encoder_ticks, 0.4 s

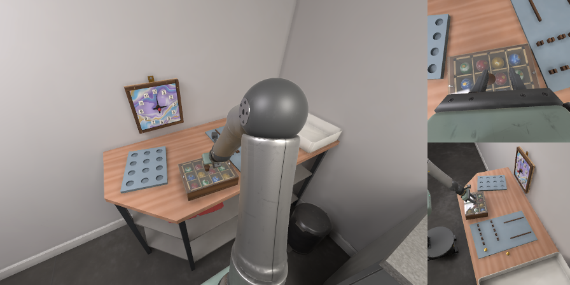R joints 36 18 17 129 -8 -5 -1, 532 -159 125, 61 -12 -79, -20 -98 0, 46. Torso joints 530. Camera 8 110 704, 69 -37 -62, -47 -88 0
2455,2257,2245,3517,1955,1996,2035,46,530

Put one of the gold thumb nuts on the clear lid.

2591,2309,2286,3392,1934,2164,2017,46,530
